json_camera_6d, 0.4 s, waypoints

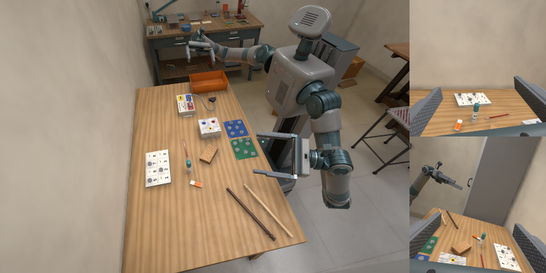R -18 -423 1022, 11 80 -59, -98 -1 -20, 128. L 195 58 669, -97 -11 21, 17 -93 33, 128. Base. Camera 864, -2 -65 -76
{"right": {"position": [-0.018, -0.423, 1.022], "rotation": [0.162, -0.602, -0.782, -0.981, -0.008, -0.196], "gripper": 0.128}, "left": {"position": [0.195, 0.058, 0.669], "rotation": [-0.162, -0.361, -0.918, 0.174, -0.927, 0.333], "gripper": 0.128}, "base": [0.000, 0.000, 0.000]}

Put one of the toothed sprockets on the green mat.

{"right": {"position": [-0.020, -0.488, 0.946], "rotation": [0.163, -0.603, -0.781, -0.980, -0.010, -0.197], "gripper": 0.128}, "left": {"position": [0.193, -0.007, 0.593], "rotation": [-0.161, -0.361, -0.919, 0.175, -0.926, 0.333], "gripper": 0.128}, "base": [0.000, 0.000, 0.000]}
